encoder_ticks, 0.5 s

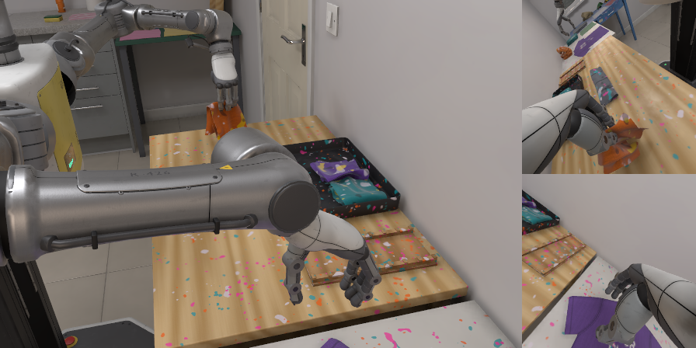R joints 87 110 -94 105 -81 48 -168, 514 -496 981, -8 1 -100, 100 0 -8, 59, tips 12 13 134, 25 88 135, 7 88 135, -11 89 131. L joints 52 89 -44 123 114 -71 -42, 499 353 941, 1 20 -98, -6 98 20, 0, tips 18 -44 133, 25 -59 135, 6 -61 135, -11 -55 132. Torso joints 631. Base. Camera 350 -932 1427, 17 85 -49, 98 -22 -4
3040,3299,979,3237,1129,2597,138,59,12,13,134,25,88,135,7,88,135,-11,89,131,2643,3065,1546,3446,3341,1241,1568,0,18,-44,133,25,-59,135,6,-61,135,-11,-55,132,631,0,0,2048

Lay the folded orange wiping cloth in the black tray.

3040,3298,979,3237,1130,2597,138,59,13,13,134,25,88,135,7,89,135,-11,88,131,2735,2963,1538,3362,3305,1137,1588,0,18,-52,130,24,-54,133,7,-59,134,-11,-55,132,631,0,0,2048
